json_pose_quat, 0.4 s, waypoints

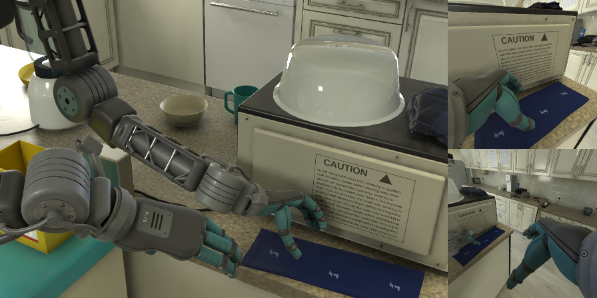R 559 -50 1182, -6 49 -87, 95 30 11, 96, tips 15 -12 123, 21 106 124, 4 106 125, -13 107 122. L 598 300 976, 54 7 -84, -15 -97 -18, 71, tips 15 -4 125, 21 -90 125, 4 -90 125, -12 -91 122. Camera 903 -564 1699, -43 75 -50, 87 50 0
{"right": {"position": [0.559, -0.050, 1.182], "rotation": [0.169, -0.561, -0.789, -0.187], "gripper": 0.096, "thumb": [0.015, -0.012, 0.123], "index": [0.021, 0.106, 0.124], "middle": [0.004, 0.106, 0.125], "ring": [-0.013, 0.107, 0.122]}, "left": {"position": [0.598, 0.300, 0.976], "rotation": [0.065, -0.953, 0.096, -0.279], "gripper": 0.071, "thumb": [0.015, -0.004, 0.125], "index": [0.021, -0.090, 0.125], "middle": [0.004, -0.090, 0.125], "ring": [-0.012, -0.091, 0.122]}}

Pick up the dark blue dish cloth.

{"right": {"rotation": [0.170, -0.561, -0.789, -0.187]}, "left": {"position": [0.612, 0.303, 0.959], "rotation": [0.068, -0.955, 0.061, -0.282], "index": [0.021, -0.090, 0.126], "ring": [-0.013, -0.091, 0.122]}}
